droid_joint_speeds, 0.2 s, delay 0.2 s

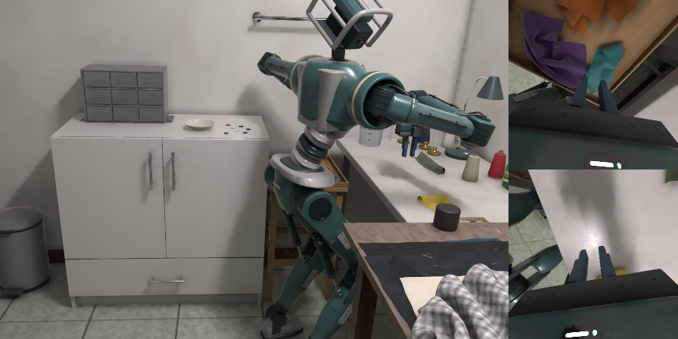R joints 74 30 -81 124 79 -98 14, 328 -71 881, 1 0 -100, 98 -21 1, 21. L joints 69 102 -108 133 -115 59 -49, 219 395 767, 1 -1 -100, 100 7 1, 21. Torso joints 348. Base. Camera -842 -1400 1416, 36 87 -35, 93 -37 4

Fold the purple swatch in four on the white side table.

[0.00, 0.00, 0.00, 0.00, 0.00, 0.00, 0.00, 0.81, 0.00, 0.00, 0.00, 0.00, 0.00, 0.00, 0.00, 0.81, 0.000, 0.000, 0.000, 0.00]
